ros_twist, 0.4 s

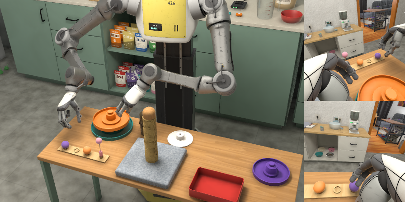R 549 -359 836, 24 37 -90, 85 -53 2, 44, tips 14 20 134, 26 81 136, 7 80 136, -11 44 71. L 446 -141 870, -12 -44 -89, -97 25 1, 53, tips 13 -16 134, 26 -85 136, 7 -85 135, -11 -43 69. Camera 1925 423 1988, -79 -23 -56, -24 97 -4

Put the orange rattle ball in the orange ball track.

right_twist: {linear: {x: 0.144, y: 0.119, z: -0.041}, angular: {x: 0.00, y: -0.01, z: 0.32}}
right_gripper: {position: 0.044}
right_thumb: {thumb_x: 0.000, thumb_y: 0.000, thumb_z: 0.000}
right_index: {index_x: 0.000, index_y: 0.000, index_z: 0.000}
right_middle: {middle_x: 0.000, middle_y: 0.000, middle_z: 0.000}
right_ring: {ring_x: 0.000, ring_y: 0.000, ring_z: 0.000}
left_twist: {linear: {x: 0.088, y: 0.225, z: 0.025}, angular: {x: 0.01, y: 0.00, z: 0.50}}
left_gripper: {position: 0.052}
left_thumb: {thumb_x: 0.000, thumb_y: 0.000, thumb_z: 0.000}
left_index: {index_x: 0.000, index_y: 0.000, index_z: 0.000}
left_middle: {middle_x: 0.000, middle_y: 0.000, middle_z: 0.000}
left_ring: {ring_x: 0.000, ring_y: 0.001, ring_z: 0.003}
